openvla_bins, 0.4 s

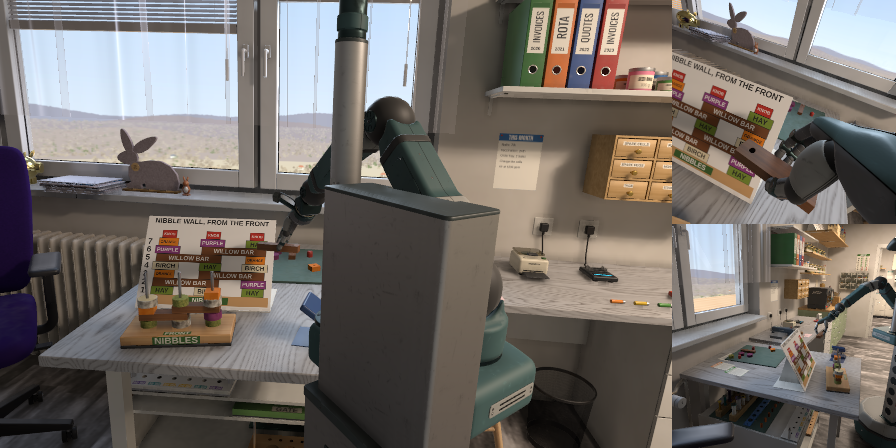R -164 60 1278, -47 86 20, 0 -23 97, 26, tips 15 25 124, 24 68 125, 6 64 125. Base. Camera 1341, 4 -97 -23

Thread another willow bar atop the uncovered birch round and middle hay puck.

128 128 128 128 128 128 28 128 128 128 128 128 128 128 128 128 52 123 157
